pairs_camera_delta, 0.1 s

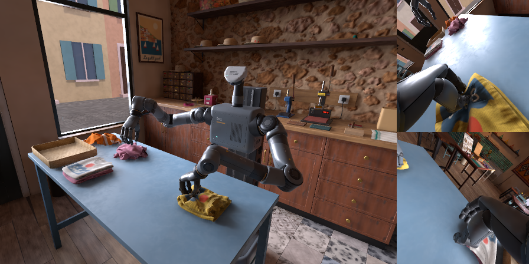R -357 48 1117, -2 96 29, -31 26 -91, 36, tips 17 20 123, 26 73 125, 6 73 125, -15 73 121. L -36 278 924, -2 96 29, 83 18 -53, 2, tips 16 -33 123, 24 -52 125, 6 -51 124, -13 -49 122. Base. Camera 562, 2 -95 -30

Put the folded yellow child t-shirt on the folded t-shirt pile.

R: position x=+0 y=+1 z=+0 rotation rx=+0.1 ry=+0.0 rz=+0.0 thumb thumb_x=+0 thumb_y=+0 thumb_z=+0 index index_x=+0 index_y=+0 index_z=-1 middle middle_x=+0 middle_y=-1 middle_z=+0 ring ring_x=+0 ring_y=+0 ring_z=+0 | L: position x=+1 y=+6 z=+1 rotation rx=+0.3 ry=+0.1 rz=-0.2 grip=-2 thumb thumb_x=+5 thumb_y=-34 thumb_z=-15 index index_x=-2 index_y=+24 index_z=-12 middle middle_x=+0 middle_y=+12 middle_z=-6 ring ring_x=+0 ring_y=+2 ring_z=-1 | base forward=+0 left=+0 turn_left=+0.0
